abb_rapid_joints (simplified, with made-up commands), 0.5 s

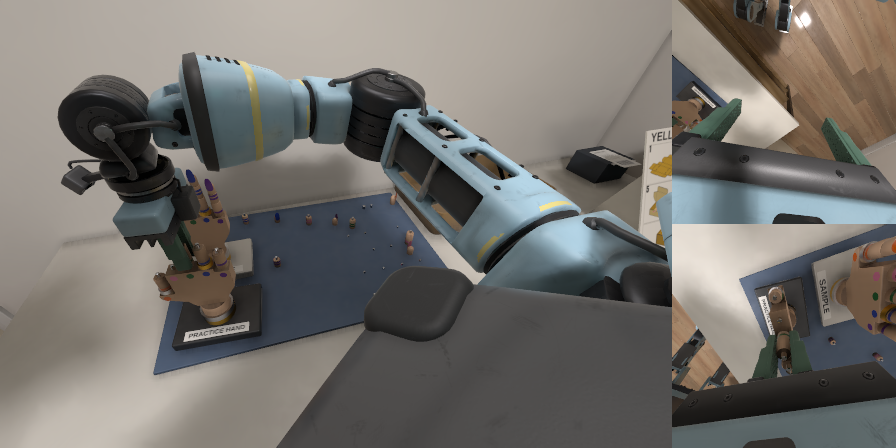R joints 129 33 -90 94 -81 95 13, 534 -154 182, 0 0 -100, 75 -66 0, 17. L joints 142 40 -62 119 130 -115 93, 322 174 366, 0 0 -100, 0 100 0, 110. Torso joints 377. Base. Head -52 40. Camera 177 -67 488, 47 -61 -64, -79 -61 0
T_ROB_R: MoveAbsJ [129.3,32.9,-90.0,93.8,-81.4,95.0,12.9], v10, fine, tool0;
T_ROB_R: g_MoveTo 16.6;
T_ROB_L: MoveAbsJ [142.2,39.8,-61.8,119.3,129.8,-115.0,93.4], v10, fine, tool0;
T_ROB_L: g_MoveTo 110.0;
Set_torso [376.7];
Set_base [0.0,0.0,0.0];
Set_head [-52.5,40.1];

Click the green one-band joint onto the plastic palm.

T_ROB_R: MoveAbsJ [127.7,33.0,-90.6,93.8,-82.4,93.7,12.6], v20, fine, tool0;
T_ROB_R: g_MoveTo 0.0;
T_ROB_L: MoveAbsJ [142.1,39.7,-61.8,119.1,129.7,-115.1,93.2], v10, fine, tool0;
Set_base [-0.1,0.1,0.0];
